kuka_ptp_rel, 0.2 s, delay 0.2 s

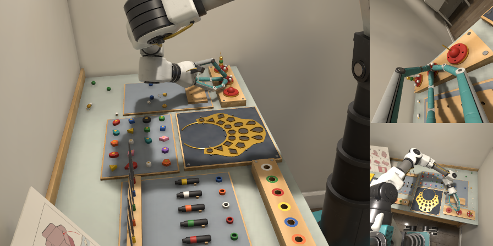R joints -26 72 -121 88 21 51 112, -413 -277 44, -30 88 -37, 12 -35 -93, 7, tips 0 -9 200, 9 5 200, -9 4 200. Torso joints 432. Base. Camera 787 -716 658, -83 21 -53, 27 96 -4

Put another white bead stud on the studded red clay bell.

PTP_REL {A1 -0.02, A2 0.25, A3 -0.04, A4 0.19, A5 -0.10, A6 0.04, A7 -0.07}
GRIP(10.7)
SET_thumb({thumb_x 0.0, thumb_y -2.2, thumb_z 0.1})
SET_index({index_x 1.3, index_y -0.1, index_z 0.0})
SET_middle({middle_x -2.2, middle_y 0.6, middle_z -0.1})
